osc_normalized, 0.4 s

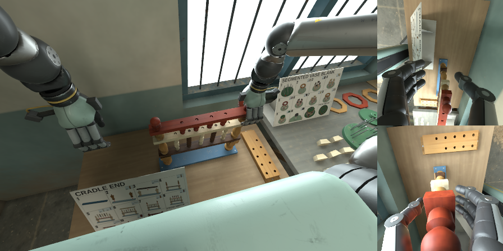R 449 -345 1065, 0 -1 -100, -100 0 0, 61, tips 0 -40 145, 23 39 146, 0 39 147, -23 38 146. L 412 185 1178, 0 1 -100, 100 1 0, 60, tips 0 39 145, 23 -39 147, 0 -38 147, -23 -38 146. Base. Head -14 55. Camera 125 -18 1548, 55 -14 -82, -24 -97 0

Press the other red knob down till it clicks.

[-0.005, 0.002, -0.102, 0.000, 0.000, 0.000, 0.03, 0.000, 0.000, 0.000, 0.000, 0.000, 0.000, 0.000, 0.000, 0.000, 0.000, 0.000, 0.000, -0.007, 0.004, 0.002, 0.000, 0.000, 0.000, 0.05, 0.000, 0.000, 0.000, 0.000, 0.000, 0.000, 0.000, 0.000, 0.000, 0.000, 0.000, 0.000, 0.000, 0.000, 0.000, 0.000, 0.000]
